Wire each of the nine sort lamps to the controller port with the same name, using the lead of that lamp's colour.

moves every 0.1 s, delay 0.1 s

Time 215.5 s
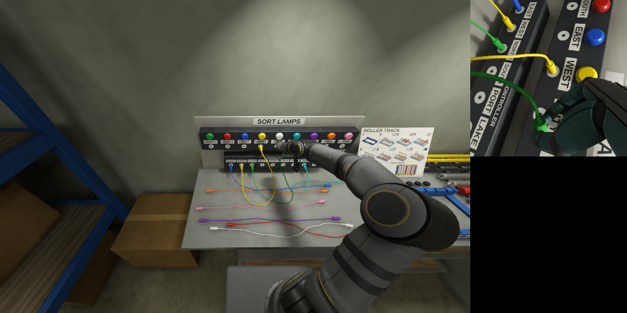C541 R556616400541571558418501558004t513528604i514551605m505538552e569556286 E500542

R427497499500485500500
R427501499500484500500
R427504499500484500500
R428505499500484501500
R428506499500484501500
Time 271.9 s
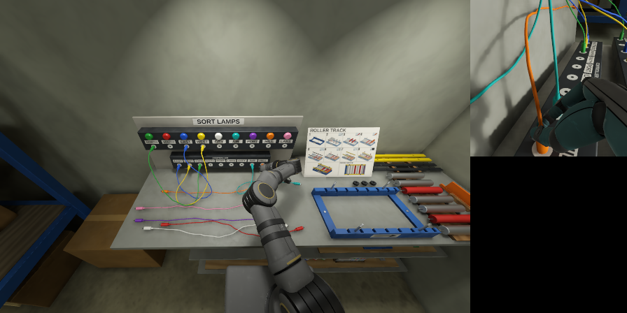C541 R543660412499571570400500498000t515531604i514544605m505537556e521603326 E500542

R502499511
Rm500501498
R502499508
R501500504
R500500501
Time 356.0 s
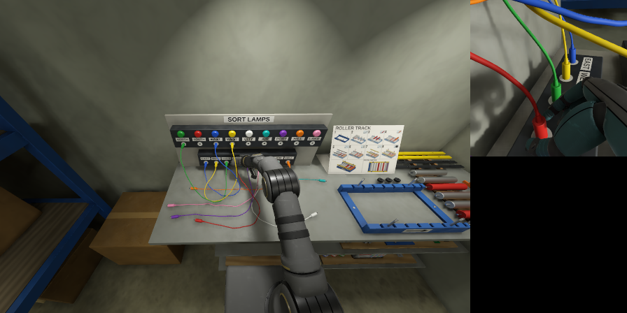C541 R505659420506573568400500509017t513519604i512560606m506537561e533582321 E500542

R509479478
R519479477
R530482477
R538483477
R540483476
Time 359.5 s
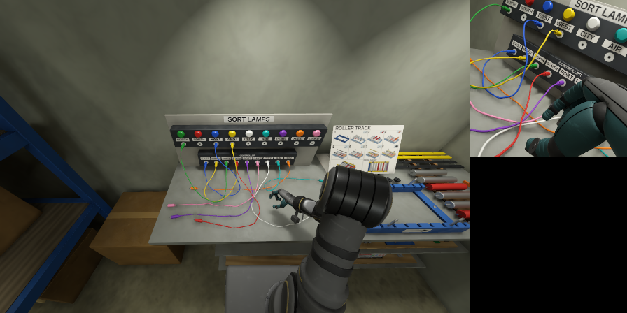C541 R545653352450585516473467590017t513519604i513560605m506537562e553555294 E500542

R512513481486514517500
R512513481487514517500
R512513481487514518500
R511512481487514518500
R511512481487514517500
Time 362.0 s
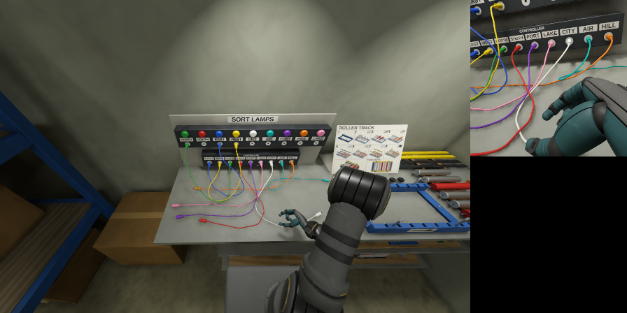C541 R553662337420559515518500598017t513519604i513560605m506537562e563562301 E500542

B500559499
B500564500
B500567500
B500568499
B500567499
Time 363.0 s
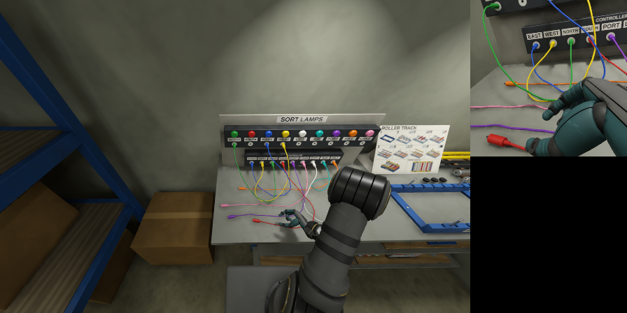C541 R553662337421559515518500598017t513519604i513560605m506537562e564562301 E500542

B501522499
B500510499
hold
hold
hold
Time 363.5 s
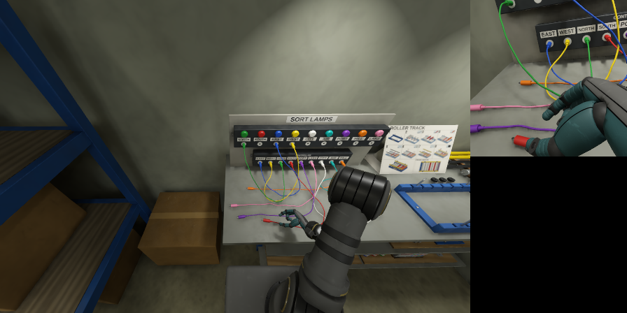C541 R553662337421559515518500598017t513519604i513560605m506537562e564562301 E500542

hold
hold
hold
R498509500
R497518500
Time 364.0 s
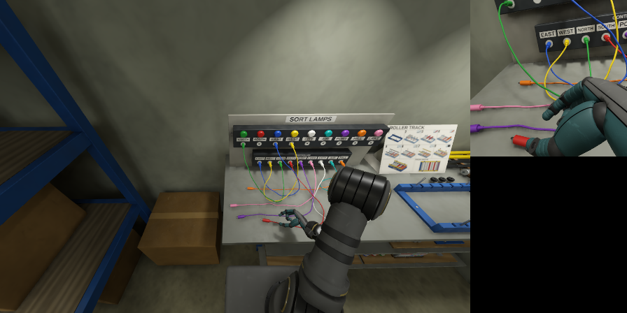C541 R553662337421559515518500598017t513519604i513560605m506537562e564562301 E500542

R496523500
R496522500
R497515500
hold
hold
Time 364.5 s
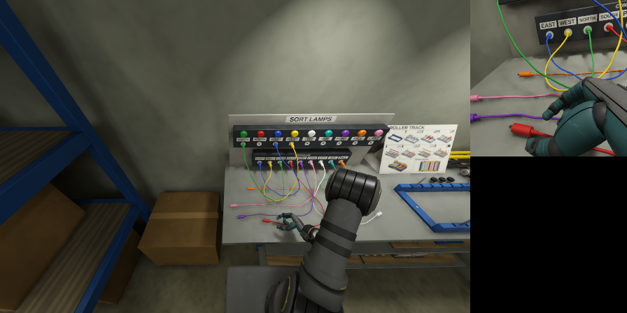C541 R551669337420559515518500598017t513519604i513560605m506537562e566568306 E500542

R500501500
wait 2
R493504505
R486509511
R478514516
R475516519
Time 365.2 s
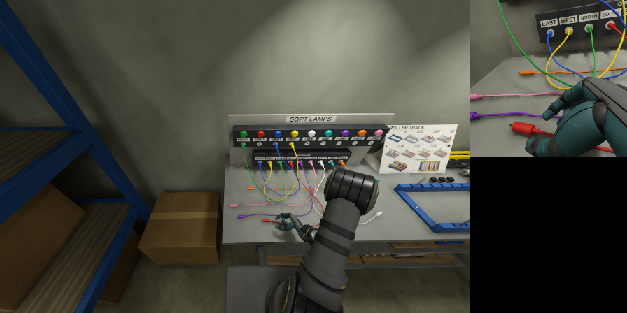C541 R549672338421559515518500598017t513519604i513560605m506537562e566571309 E500542

R477517517
R482517513
R488515508500500500500
R493512504
R497508502
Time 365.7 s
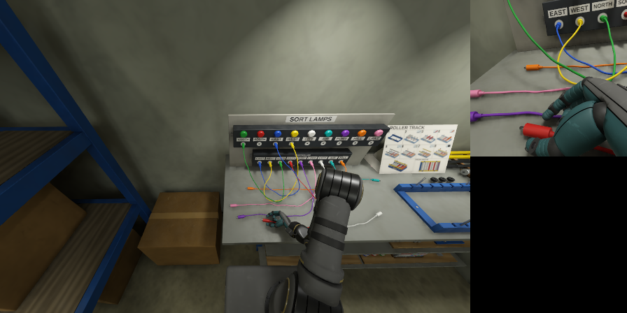C541 R541678344420559514518500598017t513519604i513560605m506537562e565576314 E500542

hold
Rt499500500
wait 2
Rt499505500i500495500
R499501500
hold
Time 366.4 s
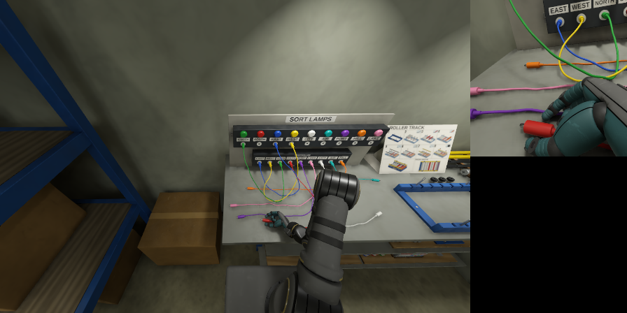C541 R541679344420559515518500598016t514519605i513559605m506537562e565577314 E500542

Rt499505500i500494500
Ri500494500
Rt499504500i500494500
Rt499505500i500493500
Ri500493500
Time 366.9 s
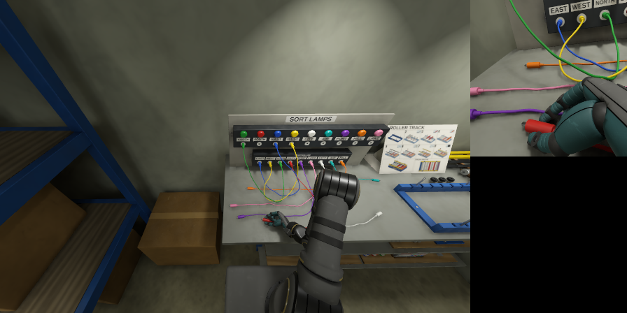C541 R541679344420559515518500598006t514526605i514552606m506537562e565577314 E500542

Rt499504499i500493498
Rt500511496i502488494m500500498
Rt501517493i503482491m500500497
Rt501518493
Rt500519493i502482493m500500497
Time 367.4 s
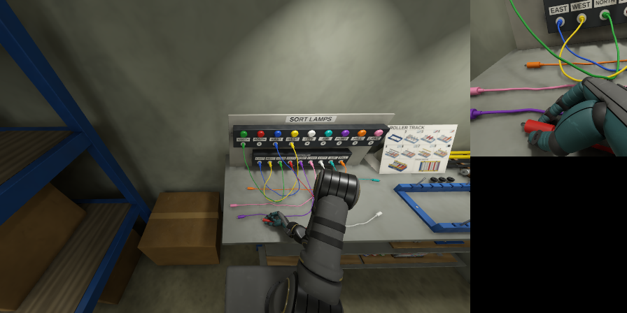C541 R541679344420559515518500598004t514527605i514549605m506537560e565577314 E500542

Rt500518494
Rm500500497
hold
hold
Rm500500498
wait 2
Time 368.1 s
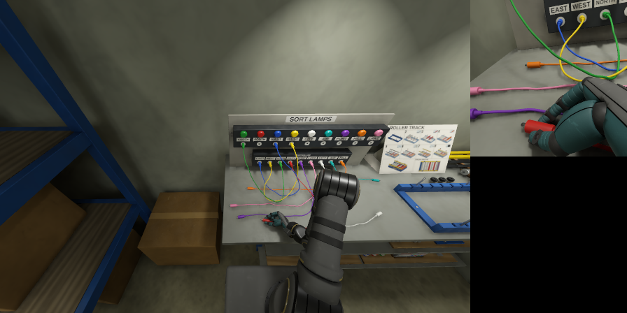C541 R540679344420559514518500598003t514527605i514549606m506537555e565577314 E500542

Rm500500498
hold
R501494501
R501483503
R500469510500502500500t501516495i503485494m500501499
R499457520500505500500t501510497i502490497
R498454530500509500500t501509497i501492497
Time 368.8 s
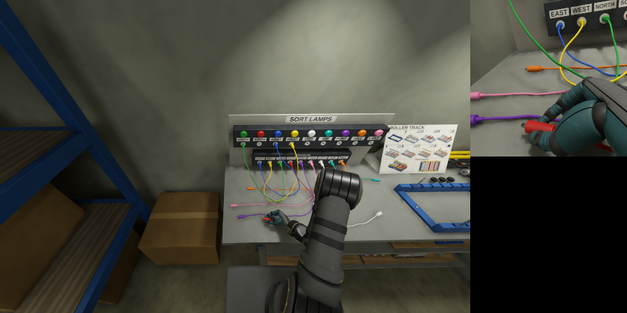C541 R541675345421559515518500598003t513527604i514549606m506537553e563573312 E500542

R498459537500511501500i499491497
R499465541500512501500
R499470542500512501500
R498471542500512500500
R498472539500512500500
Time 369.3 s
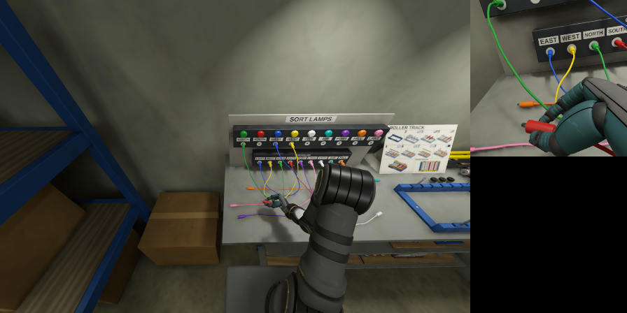C541 R540660359423559525531501595004t513527604i513550606m506538552e556560302 E500542

R498472537500513500500
R498472536500513500500
R498468537501516500500
R498462539501520499500
R497458543501524499500
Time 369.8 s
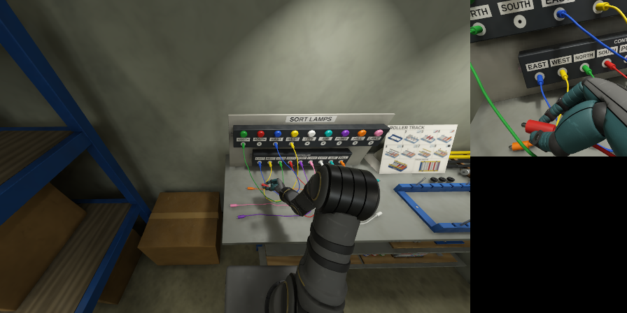C541 R540649375429559538548501588004t513527604i513550606m506538552e550555297 E500542

R496459548500526500500i502489496
R494463547500526500500t501511497i502488496
R494470540500526501500t502513496i503486495
R493476533500527501500t502515495i503485494e461503502
R493482530499527501500t502516494i503483493
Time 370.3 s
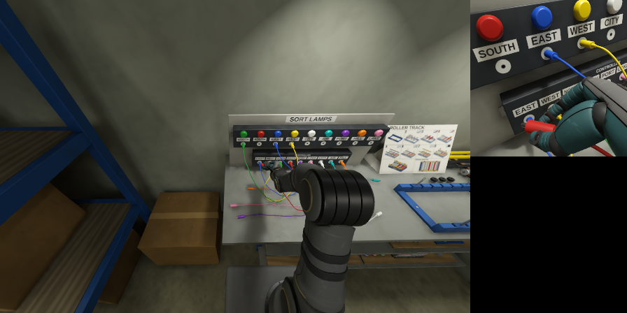C541 R539633393446559560574499567004t513527604i514550606m506538552e541552292 E500542

R493485528499527500500t502518494i502481492
R492485522500526499500
R492484515501526499500e455515502
R492484508501526499500t503517494e472511501
R494487503500526500500t503515495i500484494
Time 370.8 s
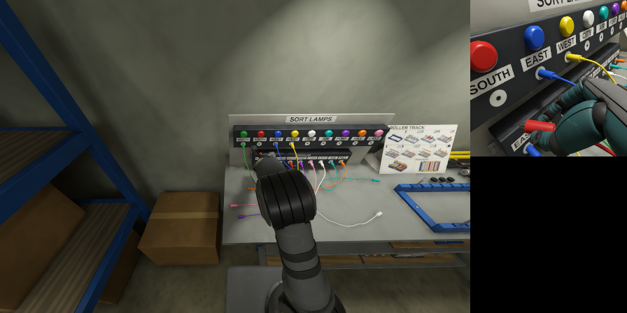C541 R537627404470559575593500537003t513528604i516549606m506538552e522556294 E500542

R496493499499524500500t503510497i499489496
R497497504499520500500t503508498i500491497
R497501516499515500500t501508498
R498504526499510500500
R499507529
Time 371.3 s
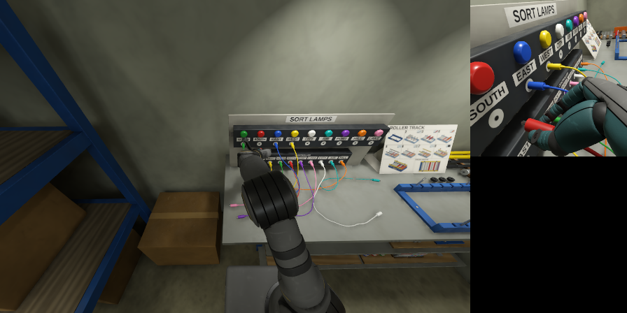C541 R535623407494559581600500507004t515527605i513550606m506538552e518560297 E500542

R500507524
hold
R501502507
hold
Rt500509497
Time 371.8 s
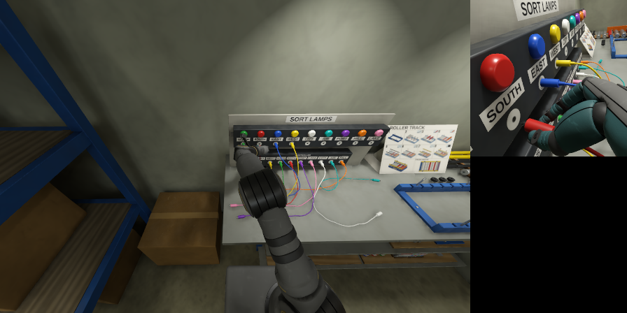C541 R535625415498560580600500502005t515527605i513550606m506538552e517567304 E500542

hold
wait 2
R501499500
hold
R502499499
hold
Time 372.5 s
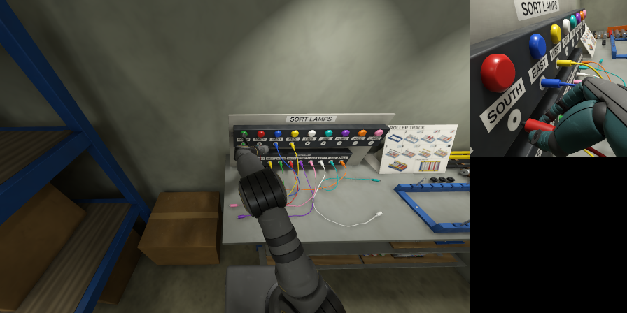C541 R535625415498559580600500502004t515527604i513550606m506538552e517567304 E500542

hold
R501499500t499508498
hold
hold
R502498504494499500500
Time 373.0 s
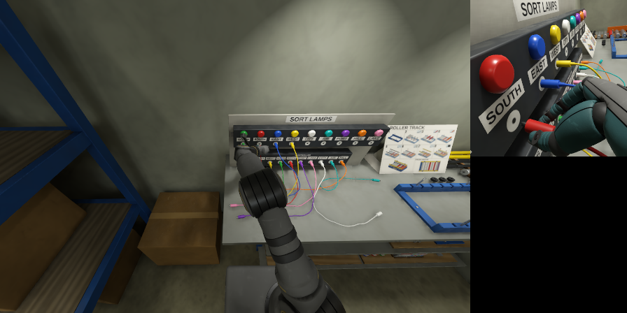C541 R535625415498559580600500503005t514527605i513550606m506538552e517567304 E500542

R503497507489498500500
R503497509488498500500
R502498508
R501499507
R501499506
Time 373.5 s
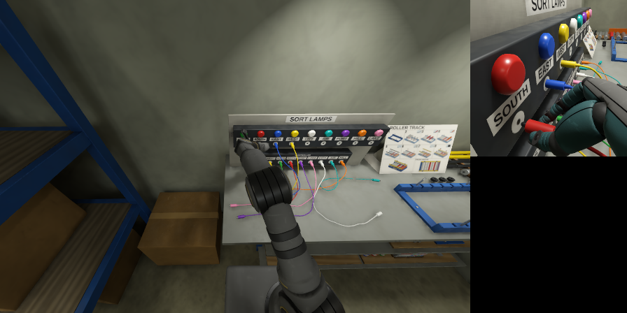C541 R536625417497568573600500504005t514527605i513549606m506538552e520567307 E500542

R500499505500501501500
R499500504500502501500
R499500503
Rt501510497i502490496
R501499502500501500500t501512497i502488496
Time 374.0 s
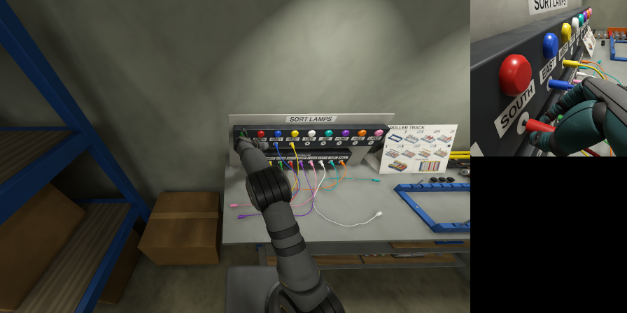C541 R535625419498568573600500503005t513527605i513549606m506538552e521569309 E500542

Rt501513496i502487495
Rt501515495i502485494
Rt502516494i503483493
R501500501500499500500t503525489i505475488m500499501
R501500502499497500500t505535481i508466479
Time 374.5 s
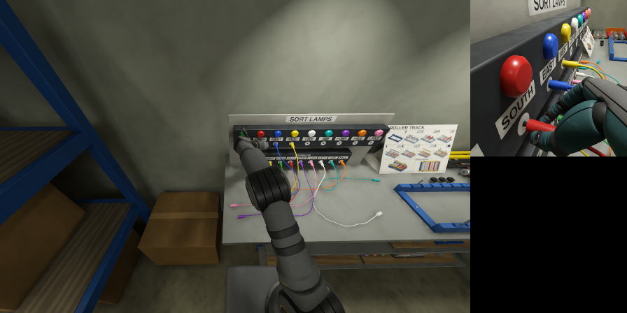C541 R535624419498568573600500502004t513528604i513549606m506538552e521569309 E500542

R501499503t505535480i508465477
R500499506499500500500
R499499508499504500500m500501500
R497500509500507500500
R497500509500507500500
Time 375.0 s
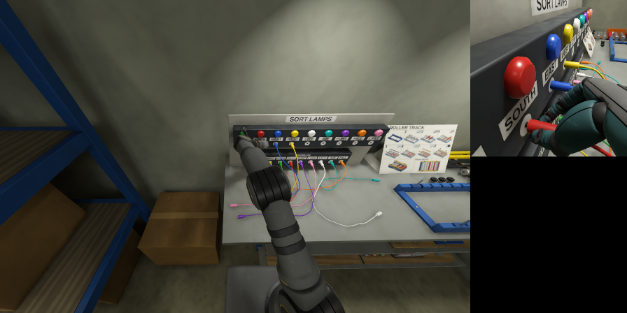C541 R535624420500570572600500500002t512529604i513550606m506538553e521571311 E500542

hold
hold
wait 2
Rt506528486i506470483
R500500502t502511497i502487496
R500500501t500499500i500501500
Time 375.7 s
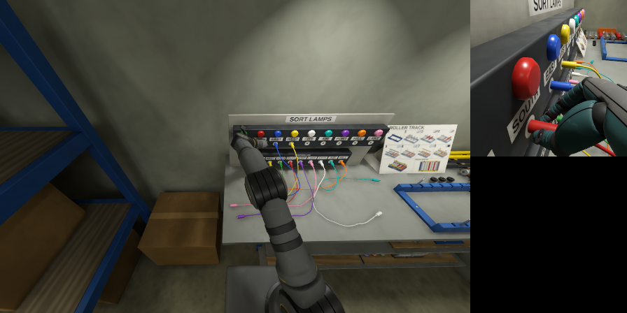C541 R535624421503570572600500496002t511530604i513550606m506538553e521573313 E500542

Rt500499500
R501500500t500498500i500501500
R501500500t500498500i500501500
Rt501495500i500504499m500500501
Rt501492500i500508499m500499504
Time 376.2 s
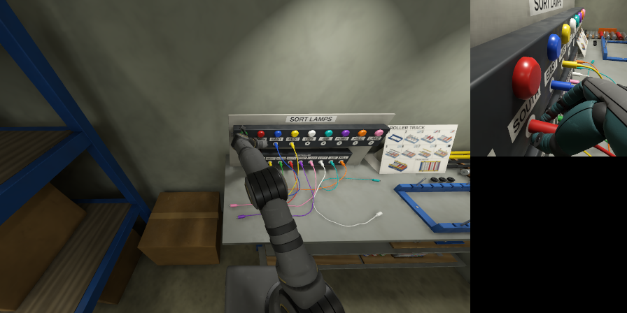C541 R535624421502569572600500496007t511527604i513554606m506538553e521573312 E500542

Ri500506499m500498506
Rm499500505
Rt501498500m499500505
R501496496
R500490489m500500502
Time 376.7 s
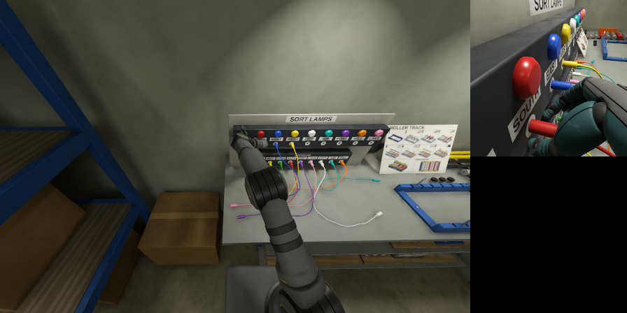C541 R535624421502569572600500497017t512519604i513560605m505537560e521573312 E500542

R500483481m500500501
R500477473m500500501
R503476469499499499500
R507480468497497497500
R512487471495493493500
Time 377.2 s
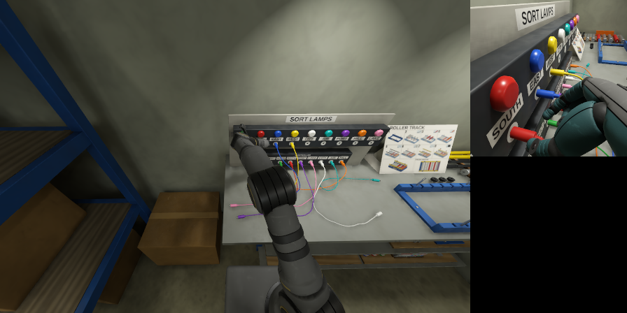C541 R535617412502570572600499497017t513519604i513560605m505537562e521565305 E500542

R518495476493490490500e506480477
R522502481491487487500
R525507484490485485500
R527509487489484484500
R528510488489484484500
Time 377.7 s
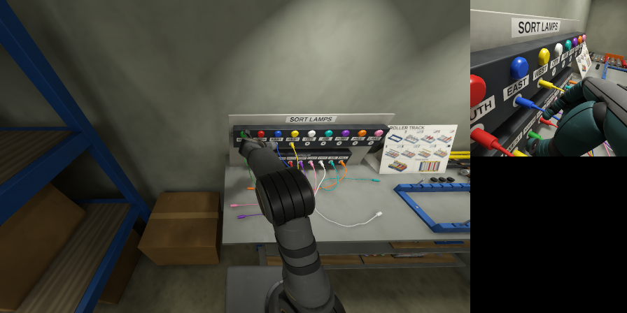C541 R542617403503576565598484514017t513519604i513560605m505537562e524557296 E500542

R527510490489484484500
R527510492489483483500
R527510494489483483500
R527510495488483483500
R527510495489484484500
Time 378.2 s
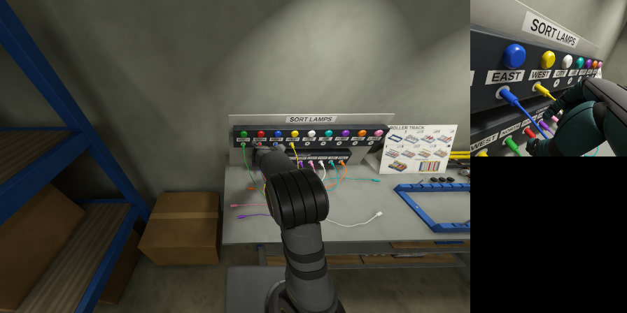C541 R554621399509585553584465541017t513519604i513560605m505537562e528554293 E500542

R527510495489484484500
R527510494489484484500
R526510493489483484500
R526511492489483484500
R526511491489483484500
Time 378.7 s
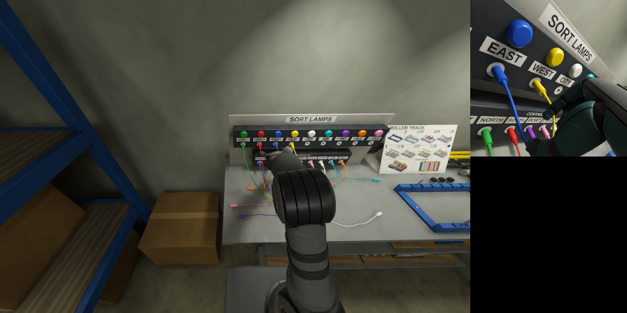C541 R564625397517589543566457562017t513519604i513560605m505537562e530554293 E500542

R526513490489484483500
R525514489489484483500
R524517487489484483500
R523520484489483484500
R522522480489483484500
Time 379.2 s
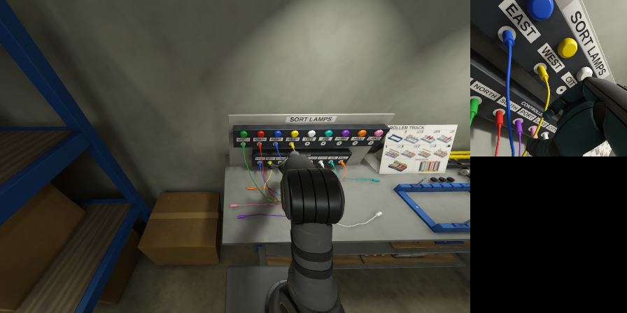C541 R574631392529589535539456581017t513519604i513560605m505537562e534553293 E500542

R521524476489483484500
R520526473489483483500
R519527471489483483500
R518528469488483484500
R518528467488483484500
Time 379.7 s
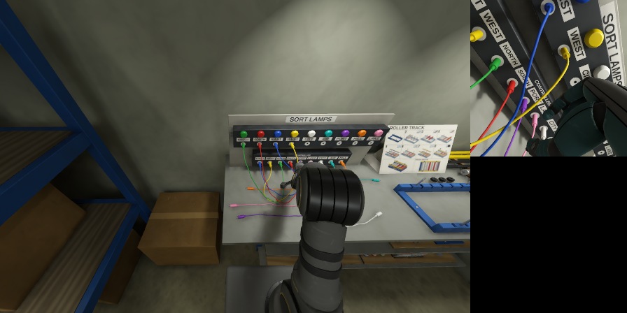C541 R583641382542586530510463593017t513519604i513560605m505537562e541553293 E500542

R519528464488483484500
R519528462489483484500
R520528456489483484500
R521528447489483484500
R520528442489484484500
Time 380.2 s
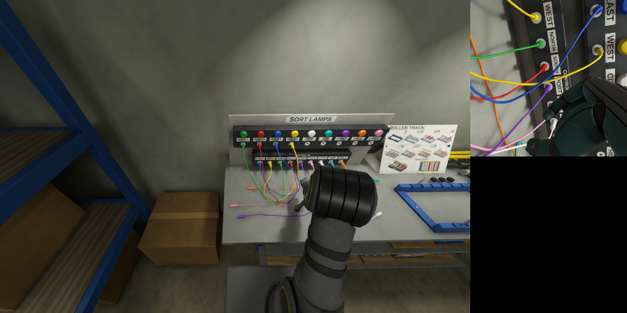C541 R591652367554579528481479596017t513519604i513560605m505537562e546553294 E500542

R519527442489484484500
R516523450490486486500
R512518461493489490500
R508512474495493494500
R504506486
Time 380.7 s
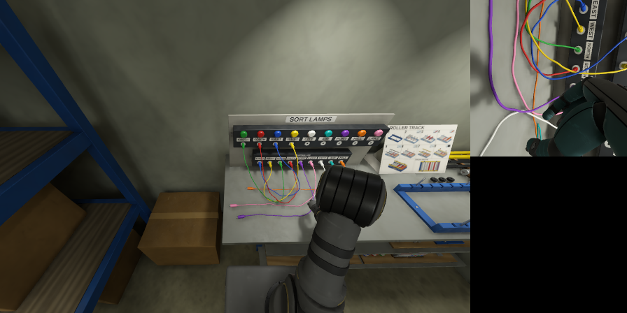C541 R598661347563572530460497592017t513519604i513560605m505537562e551554295 E500542

hold
R501501498
hold
hold
B500499500
B500494500
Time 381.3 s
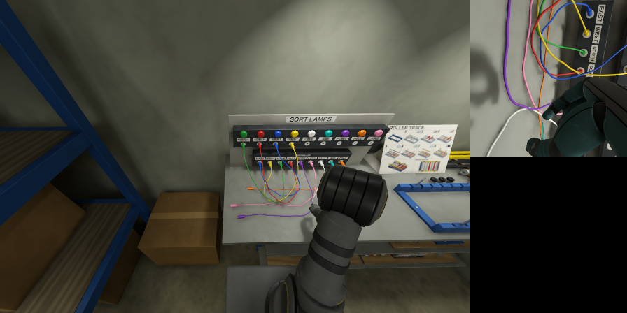C541 R598662344564571530458499591017t513519604i513560605m505537562e553555295 E500542

B501484500
B502472500
R503500501500500500500 B503461500
B504451501
B505444501
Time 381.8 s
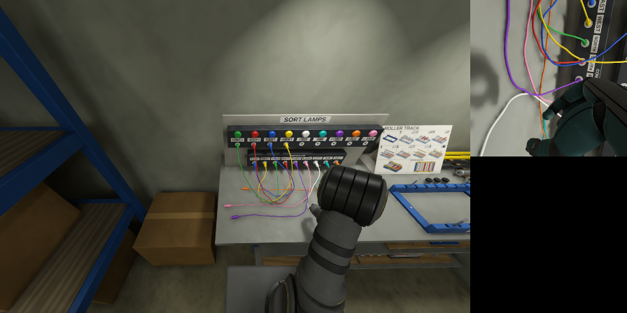C541 R599662344564571530458500591017t513519604i513560605m505537562e553555295 E500542

B505438500
B505434500
B505432501
B505433501
B505436500
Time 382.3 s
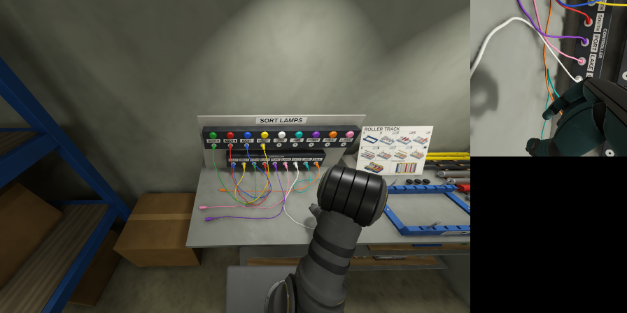C541 R598662344564571530458500591017t513519604i513560605m505537562e556555295 E500542

B504441500
B504448501
B503456501
B503466500
B502478500
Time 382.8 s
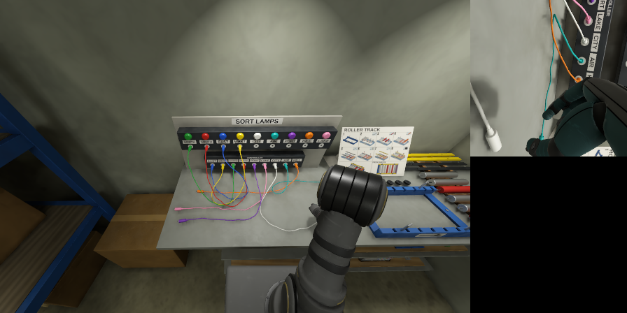C541 R598662344564571530458499591017t513519604i513560605m505537562e552555295 E500542

B501490500
hold
hold
hold
hold
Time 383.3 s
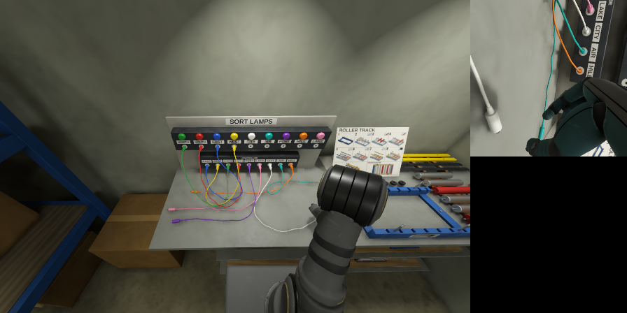C541 R599662344564571530458500591017t513519604i513560605m505537562e553555295 E500542

R500507501
R500513501
R500518501
R500517501
R500512500
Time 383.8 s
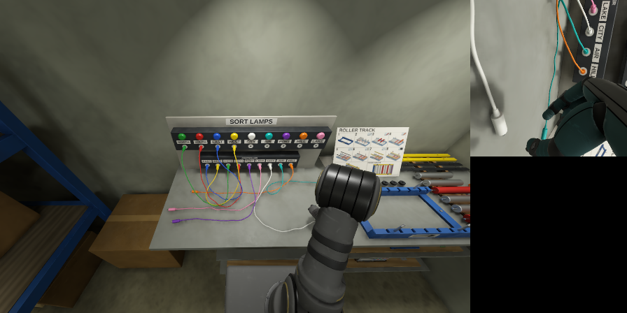C541 R598666344564571530458500591017t513519604i513560605m505537562e554558300 E500542

hold
hold
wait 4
R499500501
hold
hold
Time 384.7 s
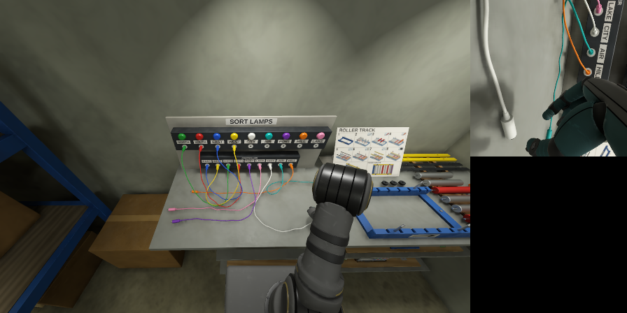C541 R598668344564571530458500591017t513519604i513560605m505537562e554559302 E500542

hold
hold
R504510501499500499500
R507520502
R509528502
R509529502
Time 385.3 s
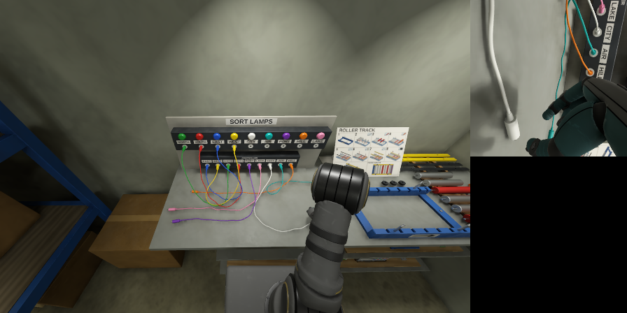C541 R599670345564571529458500591017t513519604i513560605m505537562e555561304 E500542

R507524502
R504517501
R502510501
hold
hold
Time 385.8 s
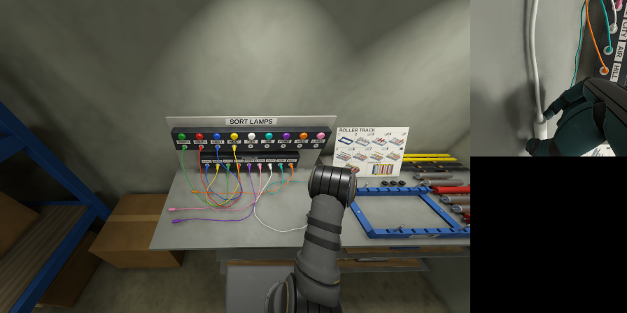C541 R601679345564571529458501591017t512519604i513560605m505537562e558570312 E500542

Rt500502500i500498500
Rt502514497i502486497m500500498
Rt503525492i504475492m500500497
R501500500t504527490i505473489
R501499500t502519493i503481492m500500497
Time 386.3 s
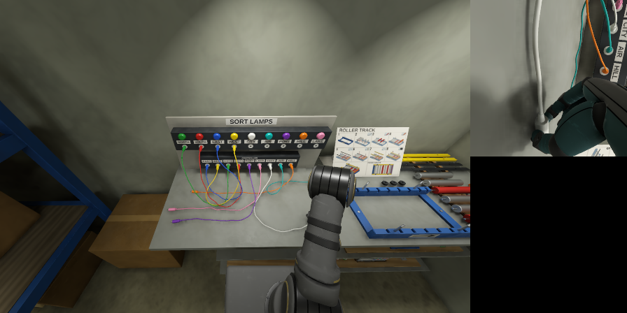C541 R601679345564570530458500591002t513529602i514551603m505537560e558570312 E500542

R501498500
Rt502515494i503484494m500500497
Rt501508498i502492498
Rt501505499i501495499m500500497
hold
